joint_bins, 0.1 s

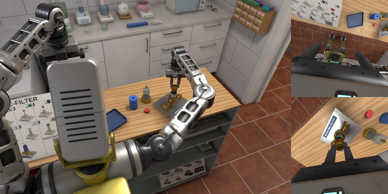R joints 113 64 -110 64 98 -96 -161, 475 -509 154, 0 0 -100, 36 93 0, 25. L joints 161 0 -125 58 -16 110 -132, 341 13 464, 0 0 -100, 0 -100 0, 110. Torso joints 406. Base. Camera -332 -29 931, 68 -26 -68, -35 -94 1

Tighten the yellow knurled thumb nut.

127 128 129 128 128 128 151 42 128 128 128 128 128 128 128 255 128 128 128 128
